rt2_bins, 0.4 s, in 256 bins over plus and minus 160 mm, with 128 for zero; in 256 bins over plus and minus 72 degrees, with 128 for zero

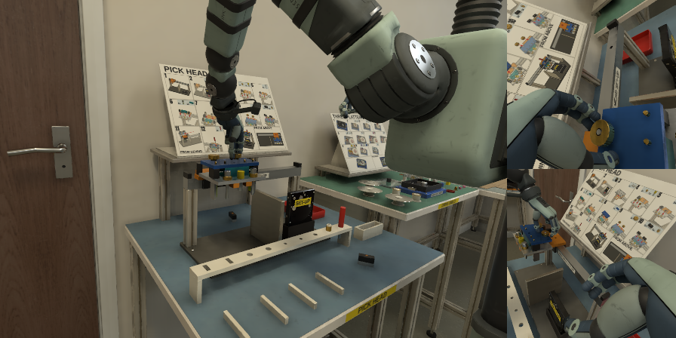R 378 -147 398, -29 49 -82, 87 50 -1, 35, tips 12 15 104, 20 63 105, 5 64 105, -9 34 55. L 480 214 276, -1 -1 -100, -69 73 0, 38, tips 12 -14 104, 20 -65 105, 6 -64 106, -9 -34 55. Base. Camera -170 629 401, 79 -58 -21, -58 -81 5

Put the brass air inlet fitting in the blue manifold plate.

0 128 128 128 128 128 128 143 128 128 128 128 128 128 128 128 128 128 128 128 113 109 144 128 128 117 134 128 128 128 128 128 128 128 128 128 128 128 128 128 128 128
